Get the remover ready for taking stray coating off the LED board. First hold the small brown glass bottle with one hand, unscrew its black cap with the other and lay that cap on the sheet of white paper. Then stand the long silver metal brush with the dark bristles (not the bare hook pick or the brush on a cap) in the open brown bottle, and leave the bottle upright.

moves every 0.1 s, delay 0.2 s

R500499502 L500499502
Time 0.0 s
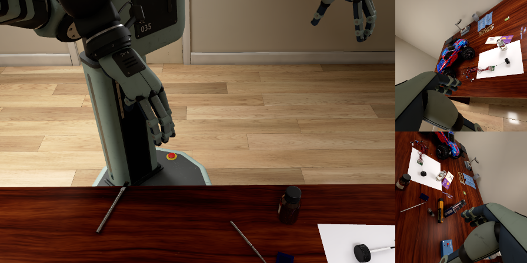C541 R479591361499600501571501429081t513490603i518589604m503590605r489590602e398546390 L567579416500600501429499571081t513510603i518411604m503411605r489410602e529519500

hold
Ri501500500r500491501
Rm501500500r500464495
Ri502500500m502500500r502447472
Rr502458456
Rr502482465
Rr501497483
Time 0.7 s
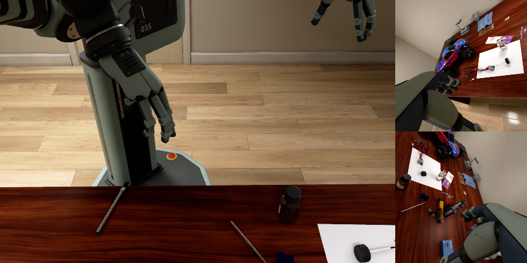C541 R479591361499600501571501429081t513490603i519589604m504590605r489552595e398546390 L568579416500600501429499571081t513510603i518411604m503411605r489410602e529519500

Rr500499494
Ri500499501r500500495 L500500501
R510504502500503500500t500503501i500494501m500496500 L499508499496499503500t500497501i500503501m500504500r500504500
R527512504500507500500t500507501i500490501m500493500 L497519494489497507500t500496501i500505501m500505500r500505500
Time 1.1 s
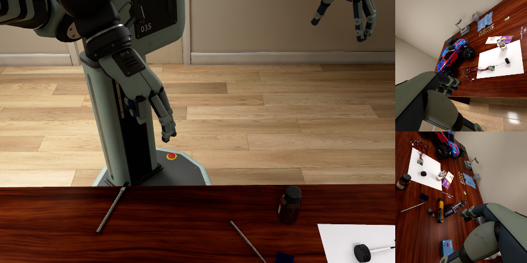C541 R479591361499600501571501429081t513489603i520589604m505590605r492533559e398546390 L568578416500600501429499571081t513510603i518411604m503411605r489410602e529519500

R541519506499509500500t500510501i500490500m500490500 L497528492485496509500t500495501m500505500r500505500
R548522507499511500500t500506500m500490500 L498531491484495510500t500492502i500505501
R549523507500512499500t500504500i500500499m500495500 L496531491483495510500t500482502i500510501m500506500
R548523507500512499500t500503500i500501500m501500500 L494529490483496510500t500501500i500499500m500501500
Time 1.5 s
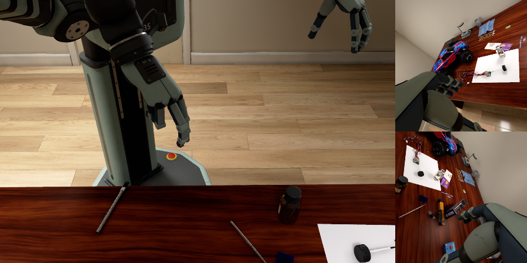C541 R489596362499600500564501424072t513496605i520578606m505583605r491534556e408542389 L566585413492599488427502568078t513506604i518416605m503415605r490415602e536521503

R548522507499512499500t500512501i500494500m500495500r500500499 L494529490484496510500i500496499m500499500
R549522507499512499500t500502500i500498500m500498500r501500500 L495530490484495510500t500509498i500495499
R549523507500512499500t500506500i500498500m500496500r500500499e564513511 L495531490483495510500
R548523507500512500500t500497500i500502500m500501500r500500501e563519514 L495530490483496510500
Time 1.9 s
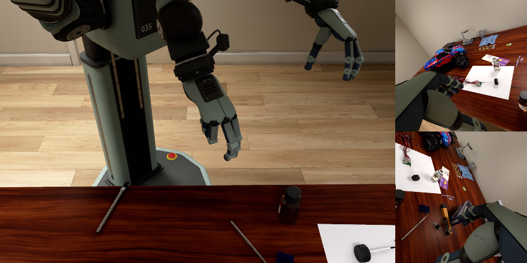C541 R510606364499600500550500413061t513503605i520576606m506577605r491534555e434538390 L564598407479591464422506562071t513502606i518418606m503418605r489416602e547529505

R547523506500512500500t500498500 L494530490484496510500
R547523506499512500500 L494531490484496509500
R543528506499512500500 L494531490484495509500
R537534505500513499500e555538536 L494531489484495510500
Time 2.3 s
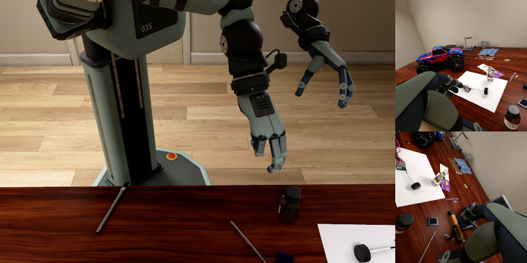C541 R531616367499600500533501406058t513504605i520575605m505575605r492534556e462545396 L562611401469576442416508554076t513505604i518417605m503417605r489416602e558541504

R524535503500512499500 L494531489484496510500
R511534501499510499500 L493532489483496510500
R501525500499507499500 L493531488483495509500
R497511500 L492533487484495509500
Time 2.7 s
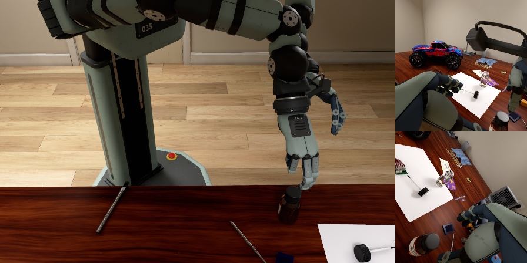C541 R547630369499600500515501401059t513504605i520575605m505576605r492534556e484559410 L559624396464555425412507547076t513505604i518417605m503417605r489416602e565558499

L492535486484496509500
L492539485484496510500
L492539484485496509500
L492536485488496507500
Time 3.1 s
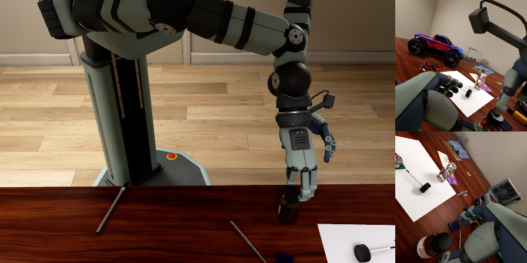C541 R548637369500600500509499400059t513504605i520575605m505576605r492534556e487565412 L557638390464530412408504539076t513505604i518417605m503417605r489416602e566580491

L493525490492498504500
L496509496496499502500
R498499501
hold
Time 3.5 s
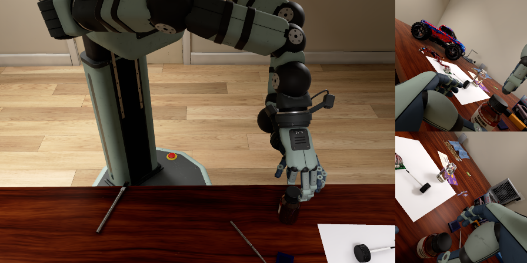C541 R548637368500600500509500400059t513504605i520575605m505576605r492534556e486565412 L554653384466511407406500534076t513505604i518417605m503417605r489416602e558603483

hold
hold
hold
R497499501
hold
